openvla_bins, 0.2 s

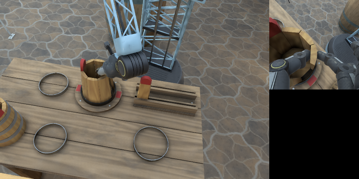R -120 -107 920, -41 -10 91, 81 -49 32, 9, tips 0 -18 175, 30 95 176, 0 14 177, -30 99 175. Base. Camera 1630, 7 -58 -81

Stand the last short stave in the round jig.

128 128 128 128 128 128 0 128 117 133 128 128 128 128 144 137 128 128 128 128 128 128
